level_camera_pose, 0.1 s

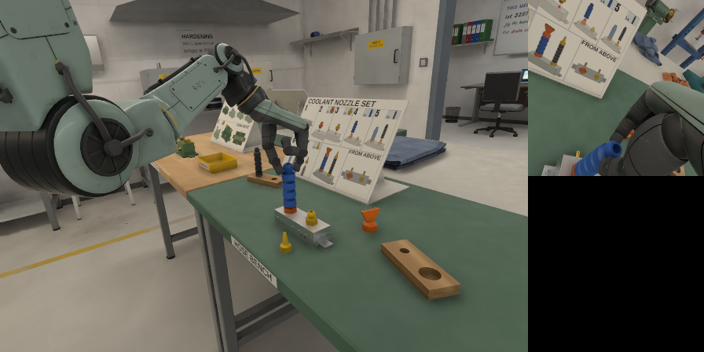R 40 206 652, 3 100 0, 98 -3 19, 9, tips 21 36 149, 21 77 150, 9 52 82, -13 50 73. Camera 1200, -3 33 94, 100 8 0
R510551413503600500598497519009t500500500i500500500m500500500r500500500

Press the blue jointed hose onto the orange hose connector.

R510546413503600501597497524010t500498500i500502500
